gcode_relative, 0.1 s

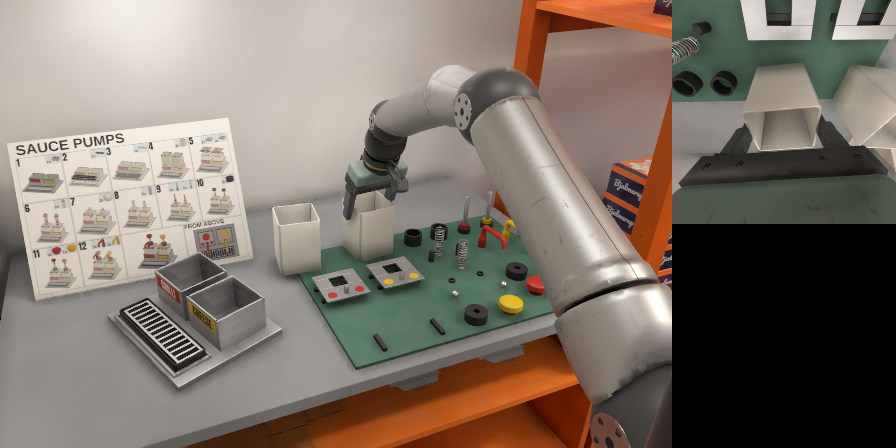R 792 -72 906, 34 3 -94, -8 100 0, 82. Camera -176 382 1458, 81 -32 -48, -37 -93 -1

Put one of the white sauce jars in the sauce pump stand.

G91 G1 X0.0 Y-0.1 Z8.0 A0.0 B0.0 C0.0 S71.6
